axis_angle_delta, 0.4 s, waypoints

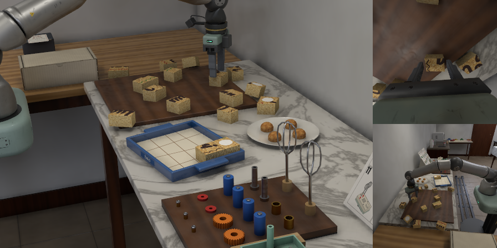R 723 144 859, -1 0 -100, 65 76 -1, 59. Base. Camera 112 -1574 1441, 26 89 -38, 95 -30 -5

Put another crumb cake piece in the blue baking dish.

position: -0.1 0.0 -1.1
base: 0.0 0.0 0.0
